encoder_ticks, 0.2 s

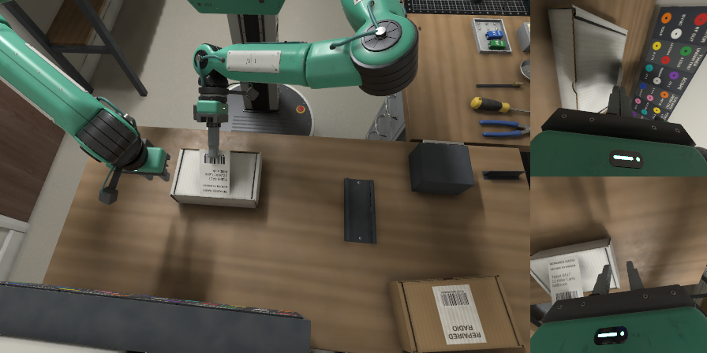R joints 104 29 -115 92 -74 74 57, 612 -136 125, -8 0 -100, 1 -100 0, 30. L joints 92 13 -113 121 29 -95 27, 543 -10 127, 82 2 -57, 57 0 82, 0. Torso joints 630. Base. Camera 857 179 752, -38 -9 -92, -10 99 -5
3227,2373,742,3089,1203,2894,2694,30,3092,2193,768,3424,2375,969,2361,0,630,0,0,2048

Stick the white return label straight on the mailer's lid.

3218,2305,759,3060,1214,2895,2734,30,3077,2182,746,3427,2357,961,2384,0,629,0,0,2048
